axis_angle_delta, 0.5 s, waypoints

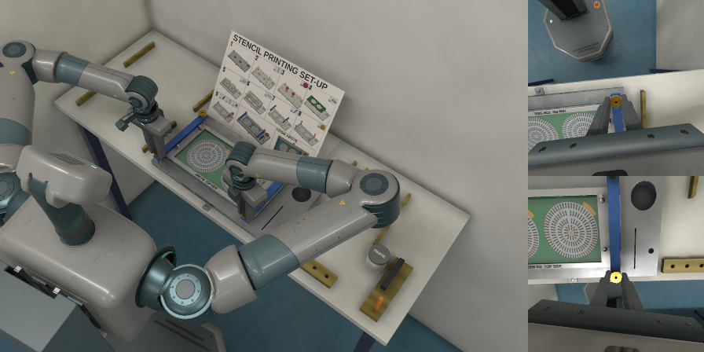R 429 -161 69, 0 0 -100, -36 -93 0, 24. L 497 186 69, 0 0 -100, 14 99 0, 26. Base. Camera -204 -545 1339, 50 26 -83, 46 -89 0

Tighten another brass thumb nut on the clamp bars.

right position: -0.1 -0.1 -0.1; rotation: 0.00 0.00 -1.00 68.6; gripper: 1.9
left position: 0.0 0.1 0.0; rotation: 0.00 0.00 -1.00 69.1; gripper: 1.7
base: 0.0 0.0 0.0
